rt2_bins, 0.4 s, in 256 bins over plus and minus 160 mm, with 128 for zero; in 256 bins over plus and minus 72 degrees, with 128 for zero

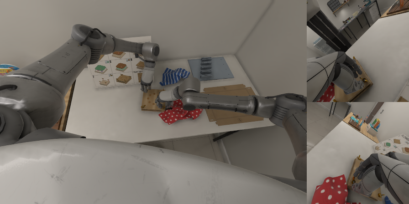R 456 14 66, 1 -1 -100, 0 100 -1, 19, tips 16 33 134, 25 68 135, 7 69 136, -11 43 70. L 564 150 69, 0 1 -100, 100 1 0, 18, tips 16 -34 134, 25 -69 135, 7 -68 135, -11 -43 69. Base. Camera 121 11 735, 46 9 -88, 19 -98 0

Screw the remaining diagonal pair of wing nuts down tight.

0 129 126 128 127 128 205 206 128 128 128 128 128 128 128 128 128 128 128 128 131 130 128 128 128 208 207 128 129 128 128 128 128 128 128 128 128 128 128 128 128 128
